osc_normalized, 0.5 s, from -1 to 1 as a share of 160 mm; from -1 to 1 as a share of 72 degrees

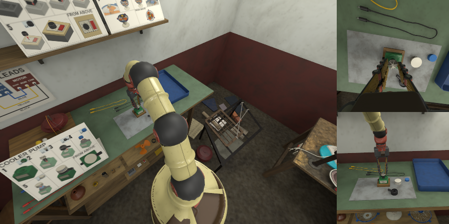R 681 -278 106, 0 0 -100, 0 -100 0, 30. Camera 28 128 926, 39 -49 -78, -78 -63 0

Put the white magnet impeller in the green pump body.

[-0.004, -0.003, -0.084, 0.000, 0.000, 0.000, 0.64]
